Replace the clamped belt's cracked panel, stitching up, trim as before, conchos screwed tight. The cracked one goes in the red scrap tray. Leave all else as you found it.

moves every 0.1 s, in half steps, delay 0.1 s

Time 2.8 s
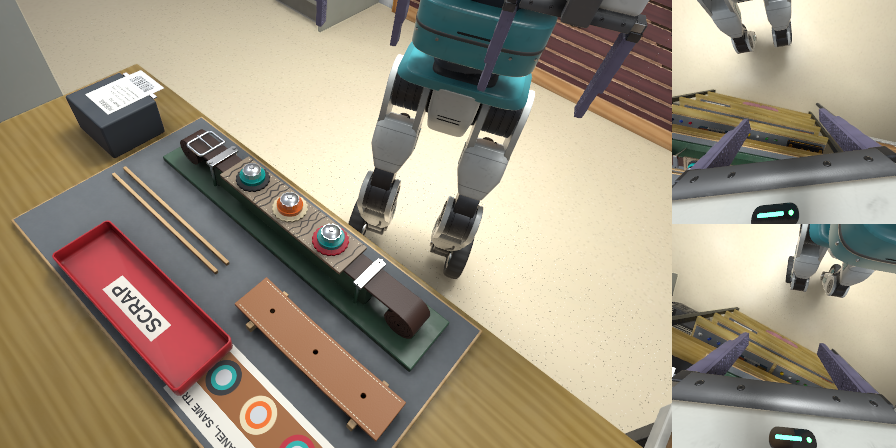C553 R518605438500600500594500465128e460549484 L578596383500600500594500465128e651546387

hold
B503500498
B512500491
B525500482
B537499474
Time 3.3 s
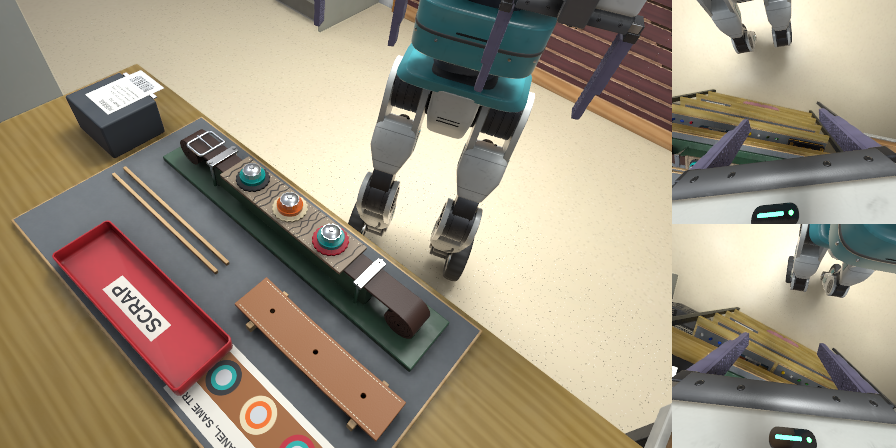C553 R516604436500600500593500463128e459549484 L576595381500600500593500463128e649546384

B547498467
B555498462
L497500500 B561498458
B563498455
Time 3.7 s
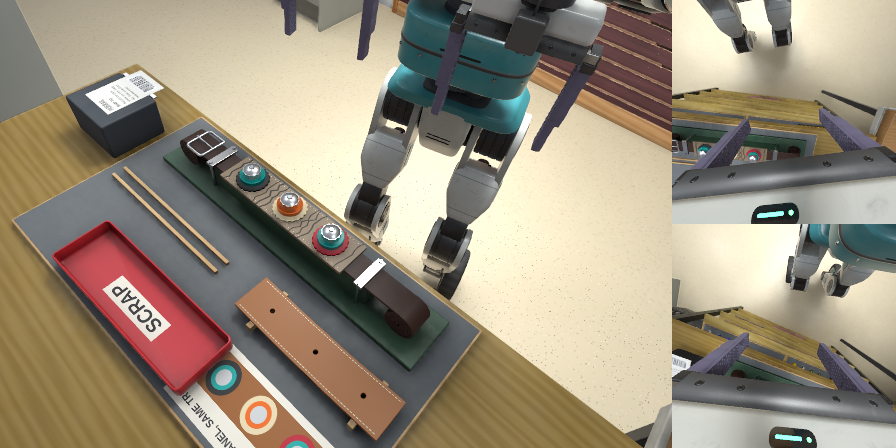C553 R502605425500600500589500453128e451549479 L555596364500600500589500454128e631546362

B564497454
L499500502 B562497456
R499500502 B557498460
B550498464
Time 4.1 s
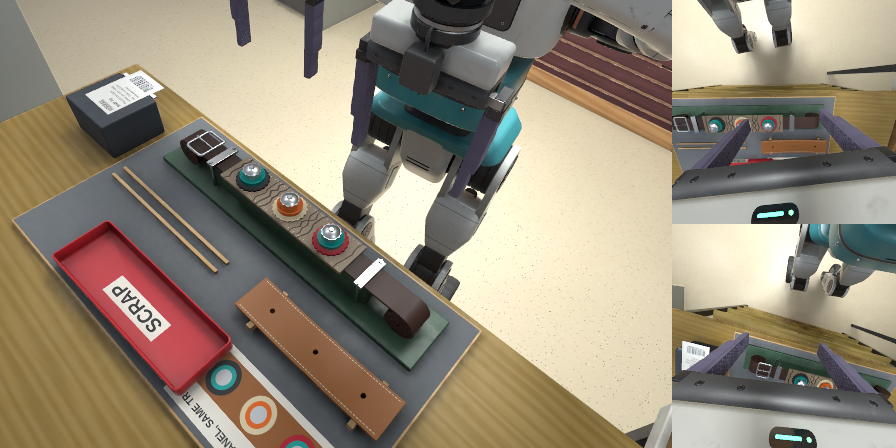C553 R481605412500600500581500442128e439549473 L526596345500600500581500442128e601546332

B542499470
B532499477
B520500486
L504498500
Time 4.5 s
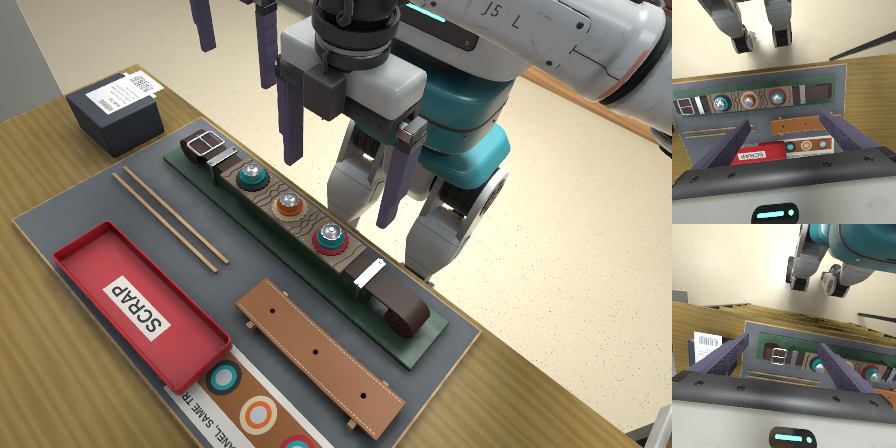C553 R468605406500600500576500435128e430549470 L507596335500600500576500435128e578546315

hold
hold
hold
hold
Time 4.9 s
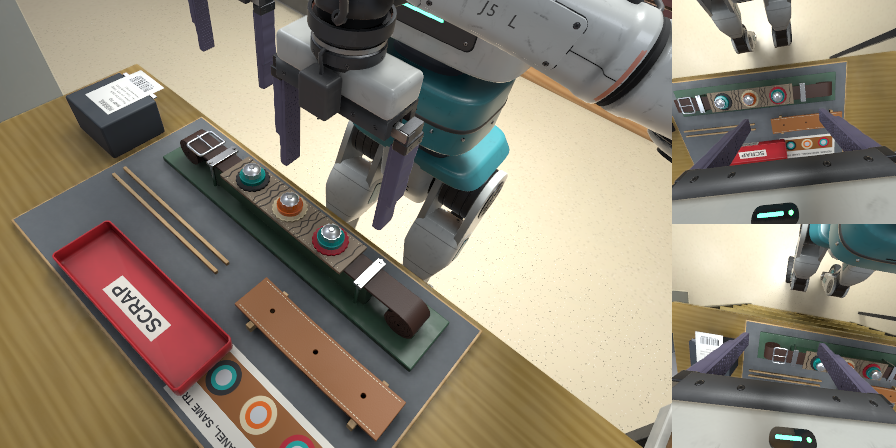C553 R468605407500600500576500435128e429549470 L507596335500600500576500435128e576546313

hold
hold
R501500494500506500460 L510502487500500500460
R503502488500512500460 L522506471500500500460
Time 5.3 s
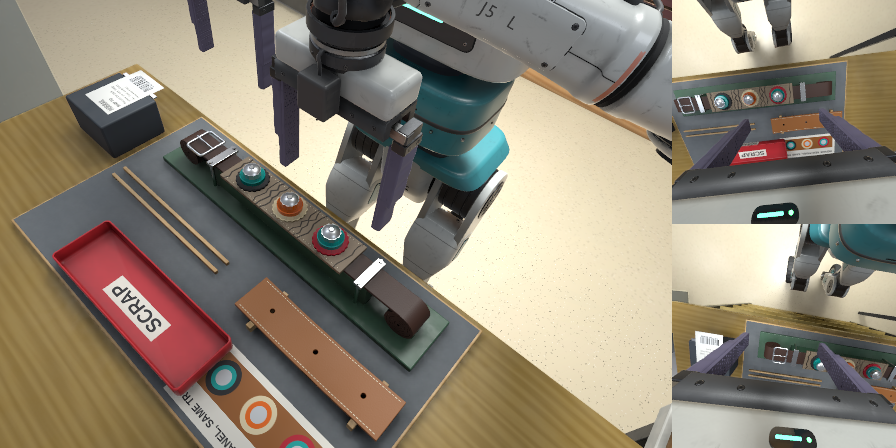C553 R468605406500600500576500435128e429549470 L507596335500600500576500435128e576546313

R506504478500522500460 L540510449500502500460
R509504470500530500500 L556512431
R510504464500534500460 L565512420500502500471
R509504461500536500460 L567514416
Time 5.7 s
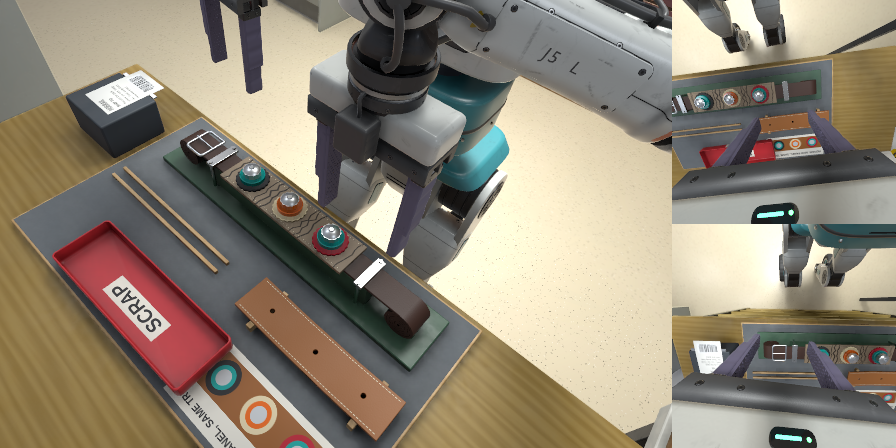C553 R469605401500600500562500422088e430548465 L517598322500600500575500434079e586550310

R508504463500538500460 L567514416e570516496
R510504464500538500460 L566514418498502499500e566514500
R510504464500536500500 L563512419e556516501
R510504464499536502469 L560512424e546516502
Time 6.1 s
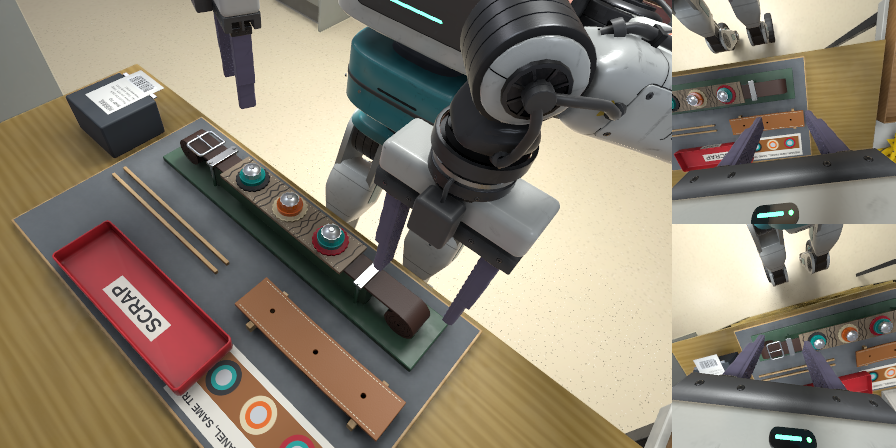C553 R472606393500600501538500407060e431545456 L531601304499600500574500433078e602554309

R508504463497536501500 L544510442e531510502
R509504461498536499500 L527506467500502500500
R508504463500536500500e512484468 L512502484
R510506464500536500500 L505502491
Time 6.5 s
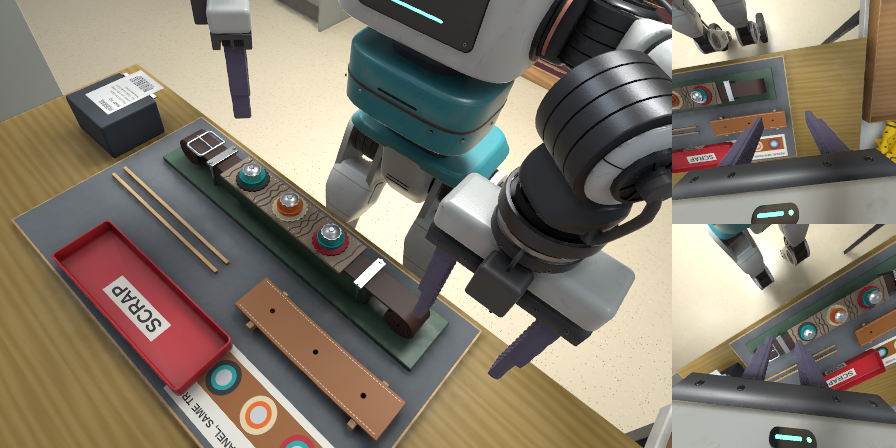C553 R474607385500600500511500401040e433543449 L540603294499600501574501433078e610557309

R510504464500536500500
R509506466500536500500 L500500500
R509508466497536501500
R507512469497536501500
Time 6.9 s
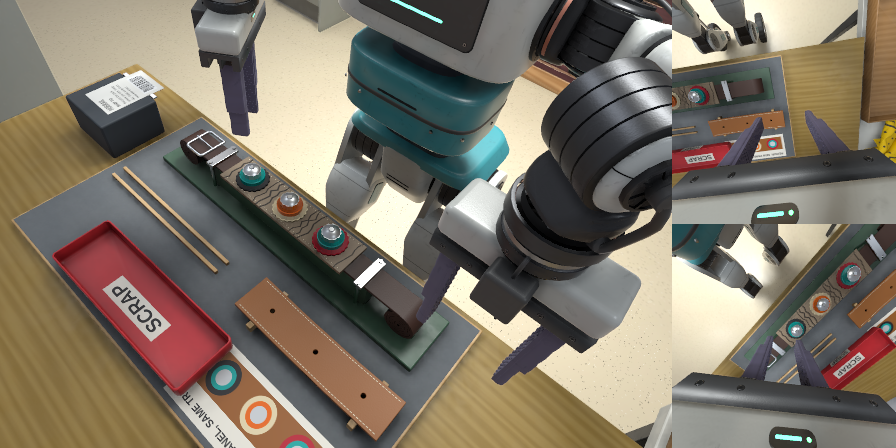C553 R476609377500600501483501401040e436540441 L540603293500600500574500433078e610557309

R508522472500532500500
R507532474500524500500
R504534481500514500500
R502530492
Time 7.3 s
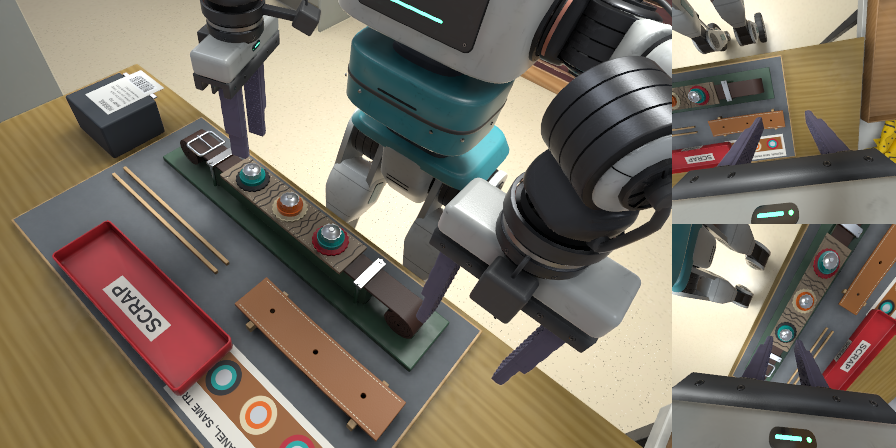C553 R477614371500600501463501407040e438541435 L540603293500600500574500433078e610557309

R501520498
R500510500
R500504500
hold
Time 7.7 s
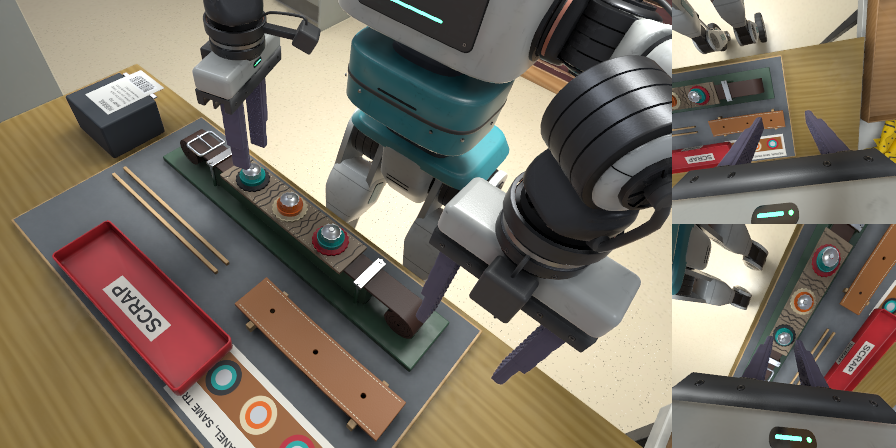C553 R477618370500600501462501408040e437543433 L540603293500600500574500433078e610557309

R500500500
hold
R500500500500506500500e503490502
R500500500500538500500
R500500500500572500500
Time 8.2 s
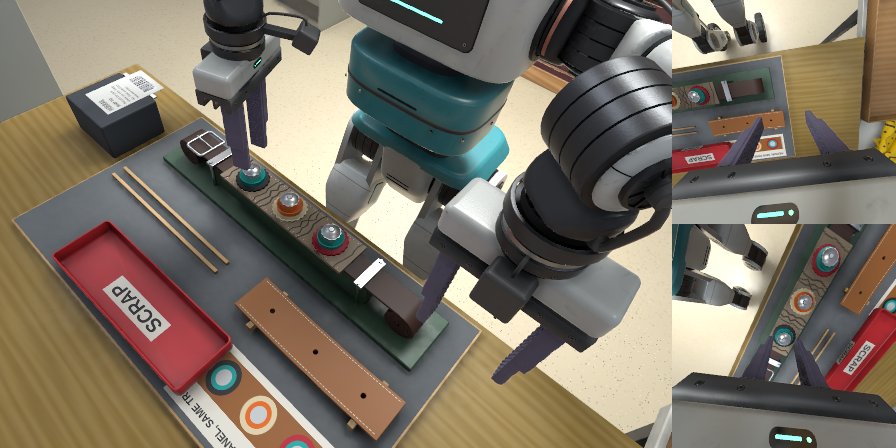C553 R477618370500600500460500408040e438542433 L540603293500600500574500433078e610557309

R500500500499586502500
R500498500499588502500
R500498500500590500500e510478503
R500502500500584500500
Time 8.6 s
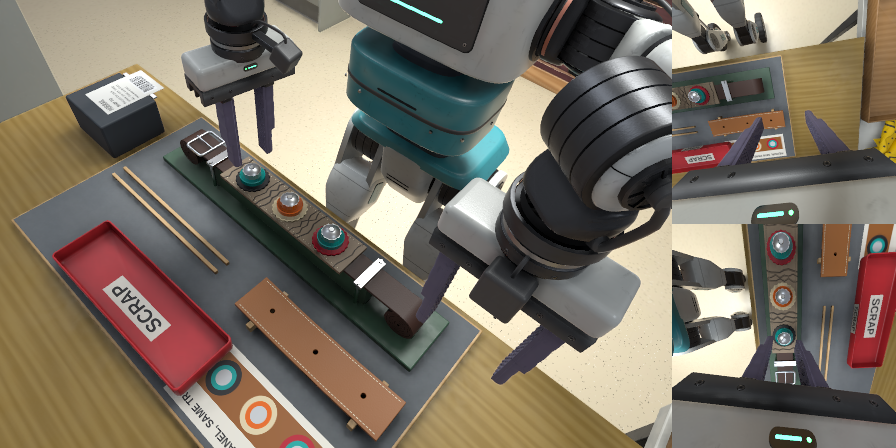C553 R477618370500600500416500446040e439539434 L540603293500600500574500433078e610557309

R500510500500552500500
R500520500498518499500
R499532502
R497538501500500500500
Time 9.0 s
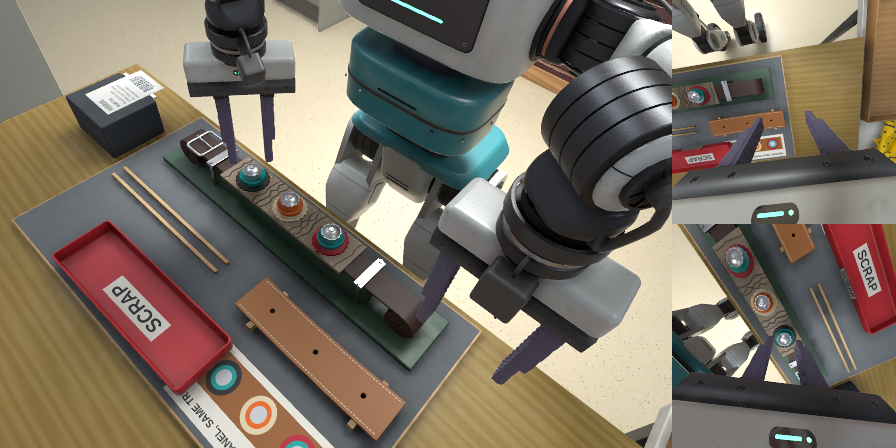C553 R477621370500600500401500484040e440538434 L540603293500600500574500433078e610557309

R500532500
R500522500
R500510500
R500504500
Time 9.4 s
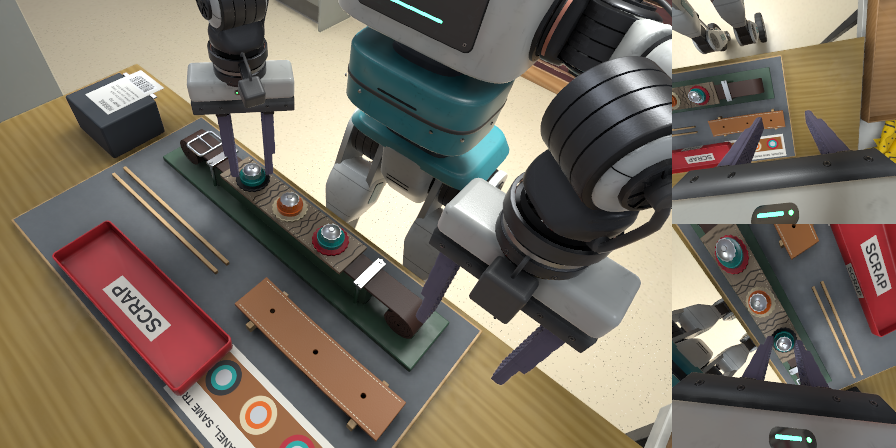C553 R477627370500600500401500484040e439540432 L540603293500600500574500433078e610557309

hold
R500500500500500500479
hold
hold
hold
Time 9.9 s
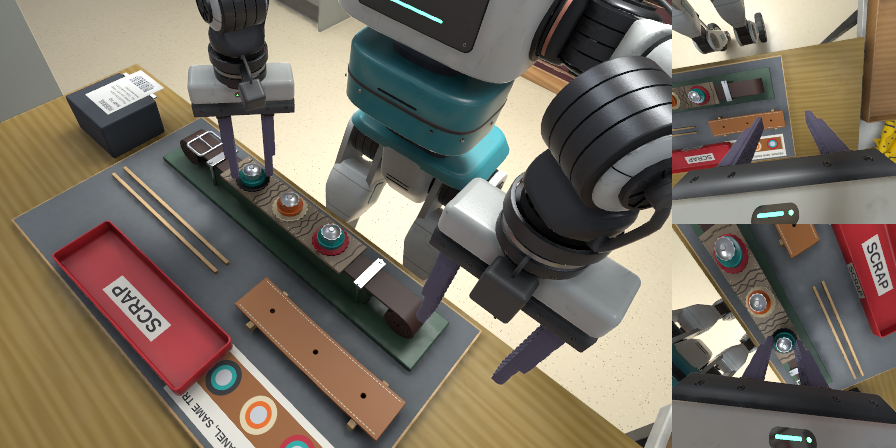C553 R477627370500600500401500484040e439540432 L540603293500600500574500433078e610557309

hold
hold
R500500500500476500500
R500500500500434500500e496508500
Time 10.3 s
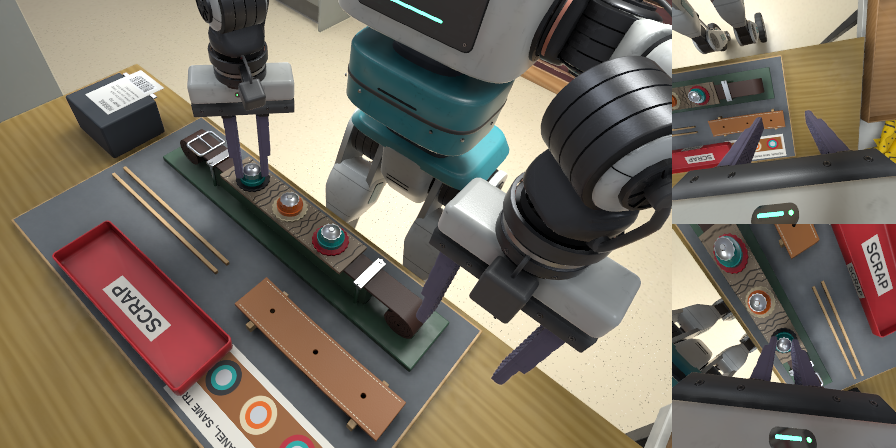C553 R477627370500600500402500482027e439540432 L540603293500600500574500433078e610557309

R500500500500404500500
R500500500500396500500
R500500500500396500500
R500500500500394500500e496514500
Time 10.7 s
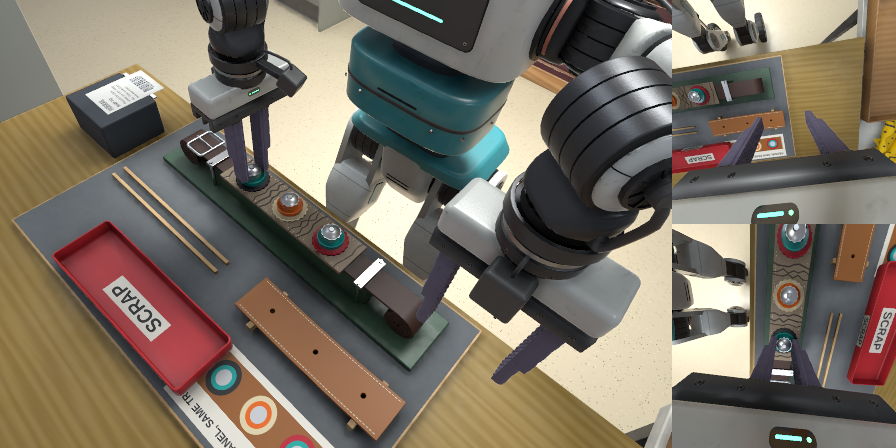C553 R477627370500600500436500423027e438544432 L540603293500600500574500433078e610557309

R500500500500394500500
R500500500500394500500
R500500500500394500500
R500500500500394500500e496512500
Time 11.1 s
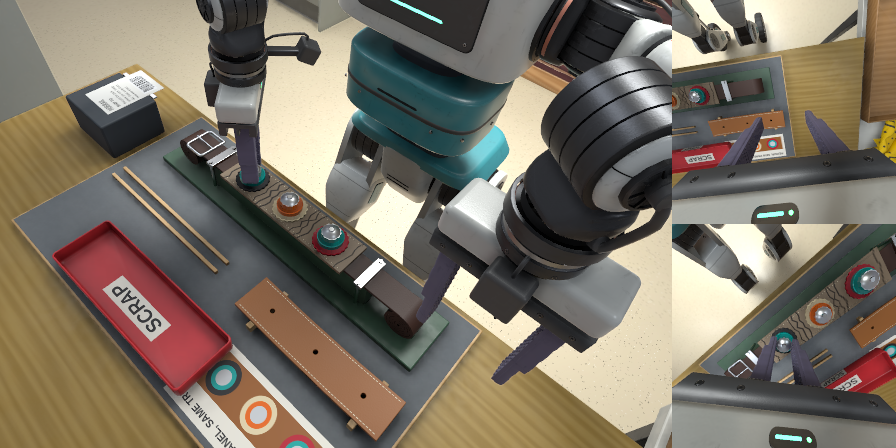C553 R477627370500600500520500402027e436549432 L540603293500600500574500433078e610557309

R500500500500394500500
R500500500500394500500
R500500500500394500500
R500500500500394500500e497514498
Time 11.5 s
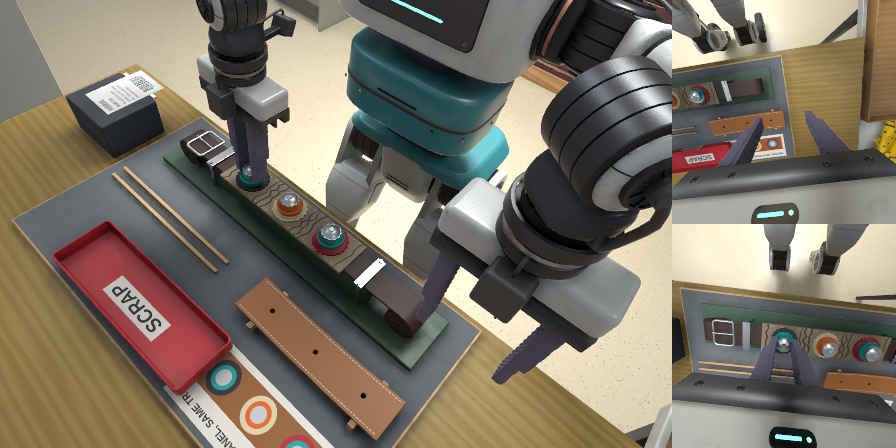C553 R477627370500600500578500438027e435551432 L540603293500600500574500433078e610557309

R500500500500396500500
R500500500500396500500
R500500500500418500510
R500500500500460500508e501500498
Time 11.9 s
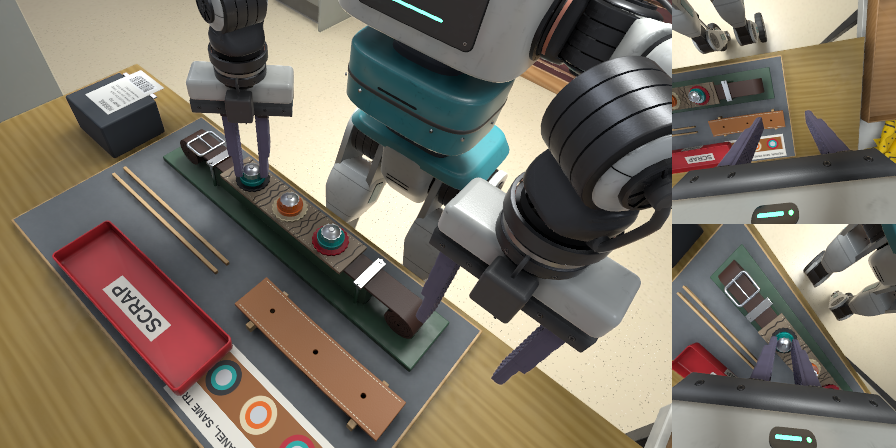C553 R477627370500600500600500510027e434554432 L540603293500600500574500433078e610557309

hold
hold
R500500500500500500500
hold
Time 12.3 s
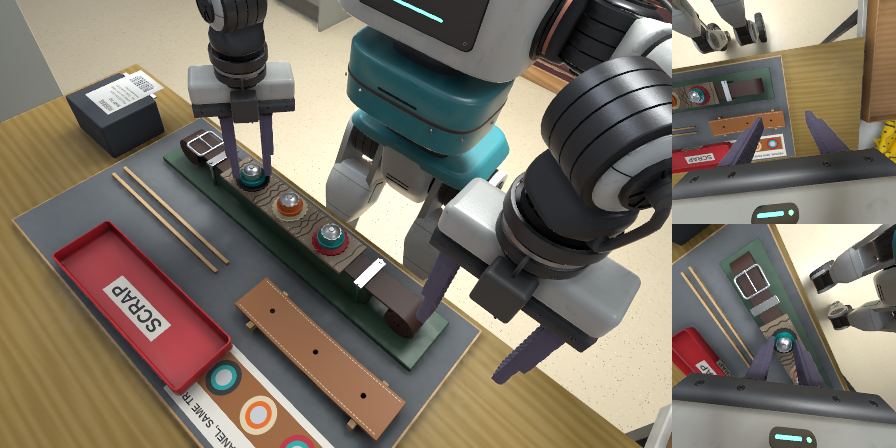C553 R477627370500600500598500519035e434554432 L540603293500600500574500433078e610557309

hold
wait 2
R500500500500546500500
R500500500500592500500
R500500500500610500500e504484500
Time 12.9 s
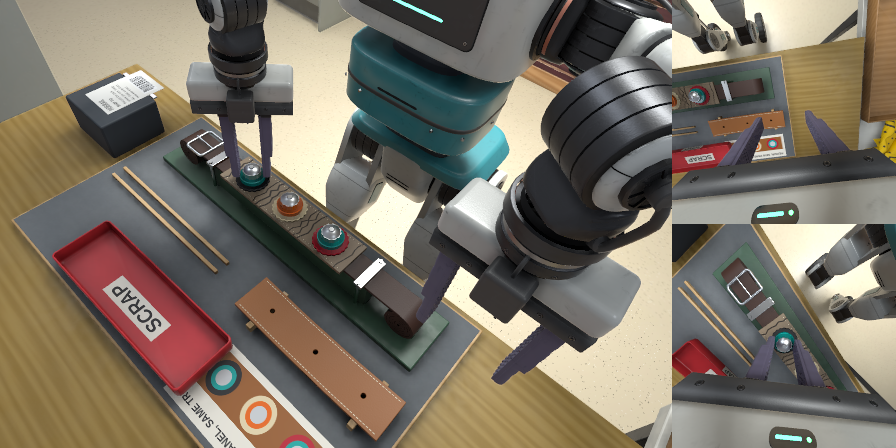C553 R477627370500600500600500496035e434554432 L540603293500600500574500433078e610557309

R500500500500610500500
R500500500500612500500
R501500498500612500500e503484502
R500500500500612500500
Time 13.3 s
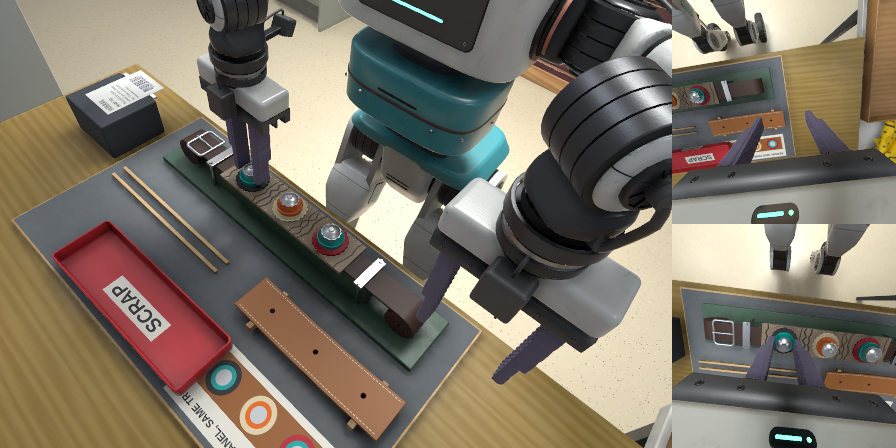C553 R477627370500600500564500424035e435551432 L540603293500600500574500433078e610557309

R502500501498610499500e505480503
R500500500498610499500
R500500500500612500500
R500500500500612500500e509480501
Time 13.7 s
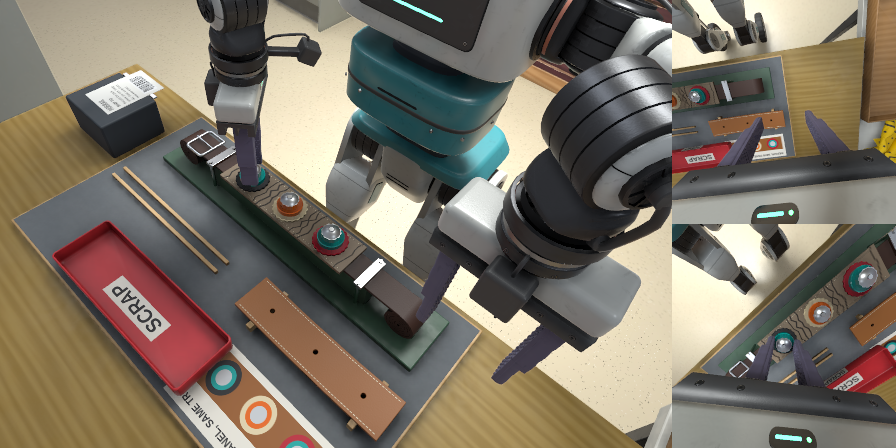C553 R477627370500600500487500401035e436547432 L540603293500600500574500433078e610557309

R500500500500610500500
R500500500500610500500
R500500500500612500500e509478501
R500498500500612500500
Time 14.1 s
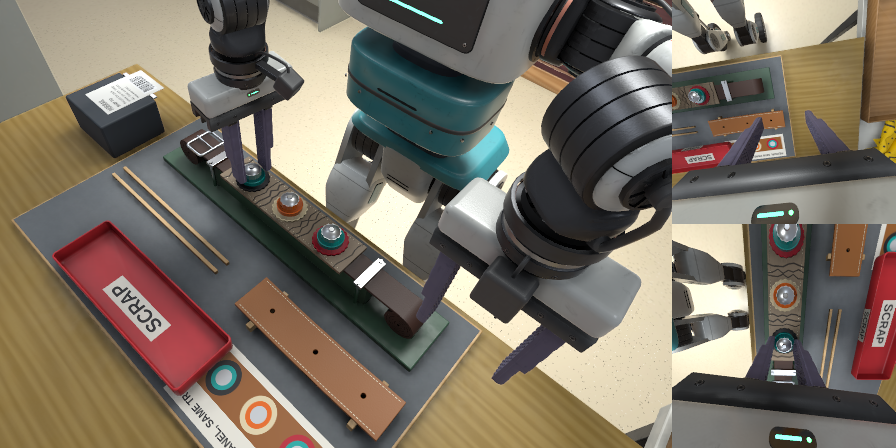C553 R477627370500600500418500443035e438543432 L540603293500600500574500433078e610557309

R500500500500610500500
R500500500499610502500e512474500
R500500500500610500500
R500500500500612500500
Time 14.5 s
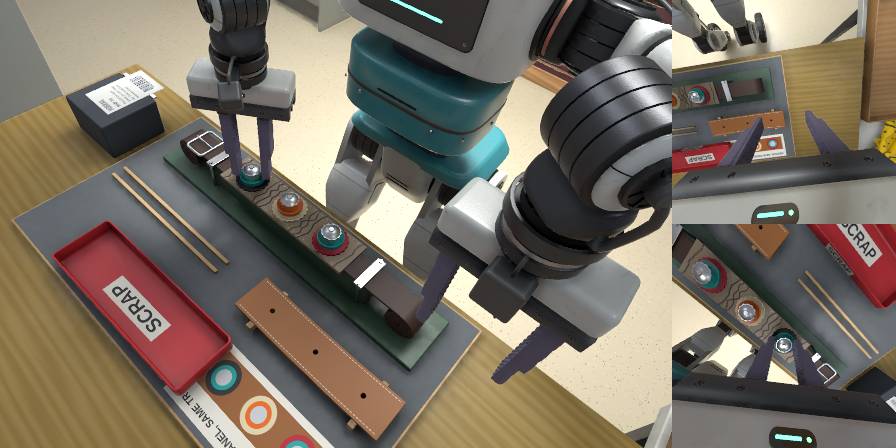C553 R477627370500600500403500523035e440538432 L540603293500600500574500433078e610557309

R500500500500612500500e517472499
R500500500500610500500
R500500500500610500500
R500500500499612502500
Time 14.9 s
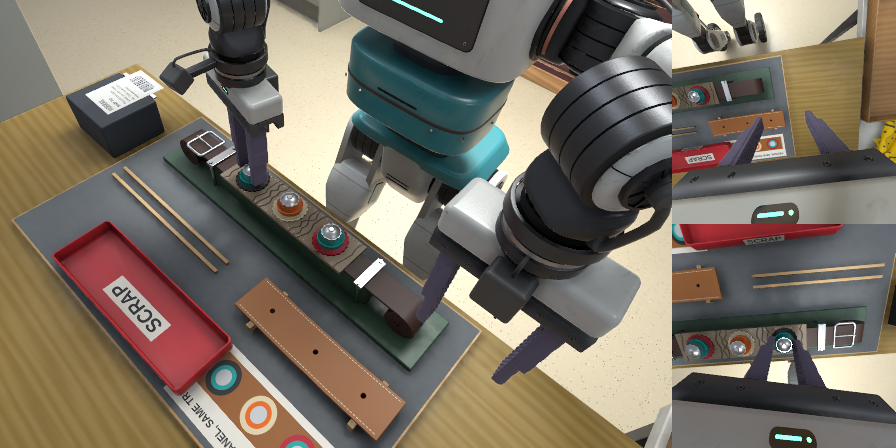C553 R477627370500600500452500587035e444532432 L540603293500600500574500433078e610557309

R500500500499612502500e527468498
R502500501500610500500
R500500500500602500500
R500500500500564500500
